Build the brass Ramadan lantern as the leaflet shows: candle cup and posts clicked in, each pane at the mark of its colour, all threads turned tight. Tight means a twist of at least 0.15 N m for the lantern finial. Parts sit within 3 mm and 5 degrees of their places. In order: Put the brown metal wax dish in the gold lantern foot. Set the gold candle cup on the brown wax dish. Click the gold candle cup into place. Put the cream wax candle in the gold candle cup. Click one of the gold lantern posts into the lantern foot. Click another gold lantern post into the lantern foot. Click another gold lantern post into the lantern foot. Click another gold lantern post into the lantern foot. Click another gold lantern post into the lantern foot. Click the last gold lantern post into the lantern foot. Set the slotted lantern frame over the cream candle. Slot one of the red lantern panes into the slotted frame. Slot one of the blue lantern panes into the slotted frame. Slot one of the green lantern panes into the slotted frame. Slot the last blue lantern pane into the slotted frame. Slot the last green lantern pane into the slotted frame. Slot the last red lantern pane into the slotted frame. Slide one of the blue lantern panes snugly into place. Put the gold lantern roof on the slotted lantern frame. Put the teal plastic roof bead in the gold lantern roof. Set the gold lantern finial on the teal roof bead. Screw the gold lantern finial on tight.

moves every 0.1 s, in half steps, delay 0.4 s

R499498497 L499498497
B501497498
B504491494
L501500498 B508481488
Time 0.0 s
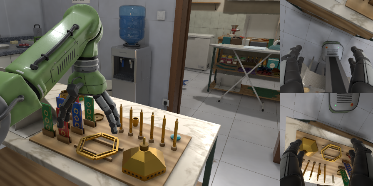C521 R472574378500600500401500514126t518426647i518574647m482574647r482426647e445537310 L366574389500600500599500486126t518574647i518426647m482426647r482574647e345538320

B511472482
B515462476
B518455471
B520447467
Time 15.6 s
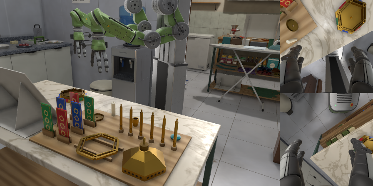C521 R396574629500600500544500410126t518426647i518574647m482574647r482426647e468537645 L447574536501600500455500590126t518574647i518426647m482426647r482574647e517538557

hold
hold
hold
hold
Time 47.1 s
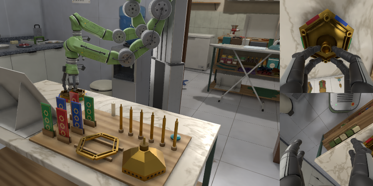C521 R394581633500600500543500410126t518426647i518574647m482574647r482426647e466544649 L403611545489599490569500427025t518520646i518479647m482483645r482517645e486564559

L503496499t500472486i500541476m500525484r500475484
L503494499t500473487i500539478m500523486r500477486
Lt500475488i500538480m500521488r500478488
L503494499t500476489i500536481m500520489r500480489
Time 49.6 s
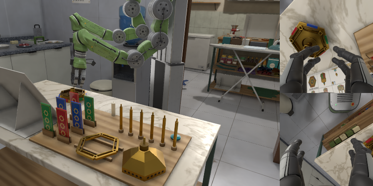C521 R394581633500600500543500410126t518426647i518574647m482574647r482426647e465544649 L422598529483598493540501408034t518525646i518475647m482475647r482524646e501566555

L576488440499538502500
L576488440499538502500
L577488438499538502500
L574490440499540502500
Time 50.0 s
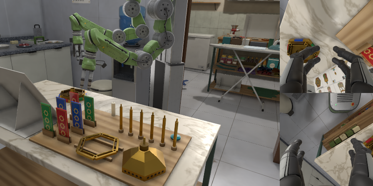C521 R394581633500600500543500410126t518426647i518574647m482574647r482426647e465544649 L437595517479598498513500401034t518525646i518475647m482475647r482524646e511566553

L574492440499540502500
L576492440499538502500
L573496443499536502500
L567504447499534502500
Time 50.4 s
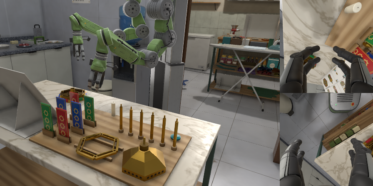C521 R394581633500600500543500410126t518426647i518574647m482574647r482426647e465544649 L453592504477597504485500401034t518525646i518475647m482475647r482524646e517563551

L551512460499528502500
L529522477500516500500
L510524491
L504518500
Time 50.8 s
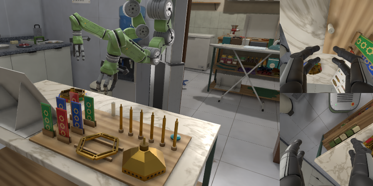C521 R394581633500600500543500410126t518426647i518574647m482574647r482426647e465544649 L467592493477597510459500409034t518525646i518475647m482475647r482524646e520558548

L502508501
hold
hold
hold
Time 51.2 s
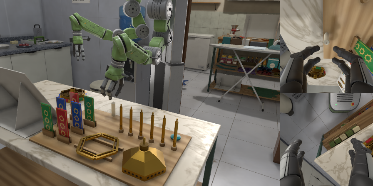C521 R394581633500600500543500410126t518426647i518574647m482574647r482426647e465544648 L471596489477597513453500412034t518525646i518475647m482475647r482524646e520559546

hold
hold
L500498504
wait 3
L502510501
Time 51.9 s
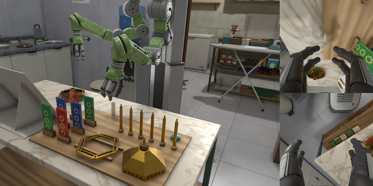C521 R394581633500600500543500410126t518426647i518574647m482574647r482426647e465544648 L471597489478597512453500412034t518525646i518475647m482475647r482524646e520559546

L501522503
L501534503
L502540501
L502536501
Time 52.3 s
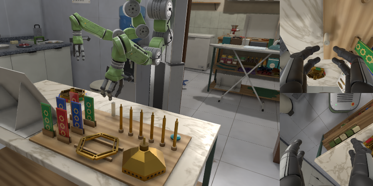C521 R394581633500600500543500410126t518426647i518574647m482574647r482426647e465544648 L471598490478597512453500412034t518525646i518475647m482475647r482524646e520559547

L502526501
L502512501
Le504490506
hold
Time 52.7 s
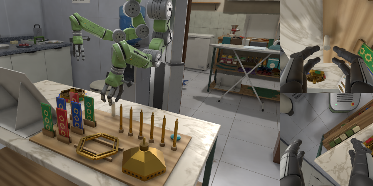C521 R394581633500600500543500410126t518426647i518574647m482574647r482426647e465544648 L471605490478597512453501412034t518525646i518475647m482475647r482524646e521563548

Lt500497500i500503500m500503500r500498500
Lt500492500i500508500m500508500r500492500
L501500503t500488500i500512500m500512500r500489500
Lt500498499i500503499m500504499r500497499
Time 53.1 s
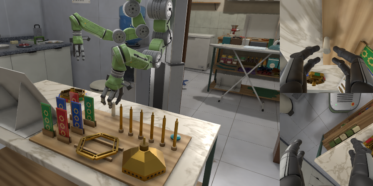C521 R394581633500600500543500410126t518426647i518574647m482574647r482426647e465544648 L471607490478597512453500412034t518525646i518475647m482475647r482524646e521563548

Lt500492497i500513496m500513496r500487496
Lt500485493i500523490m500522490r500479490
Lt500480491i500528486m500526486r500474487
Lm500518490r500482491
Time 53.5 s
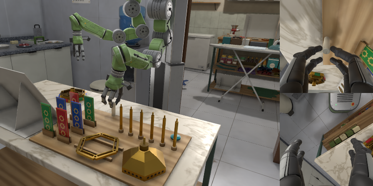C521 R394581633500600500543500410126t518426647i518574647m482574647r482426647e465544648 L471607490478597512453500412018t518516647i518483647m482484647r482516646e521563548

Lt500480491i500527487
hold
hold
L492480510500502500500
L478462521
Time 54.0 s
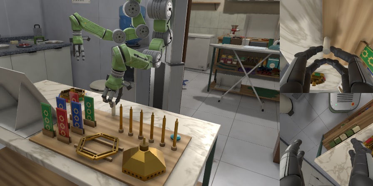C521 R394581633500600500543500410126t518426647i518574647m482574647r482426647e465544648 L471607490478597512453500412013t518515645i518485645m482495642r482506642e521563548

L457456541
L437460559500502500500
L426466569
L423472572
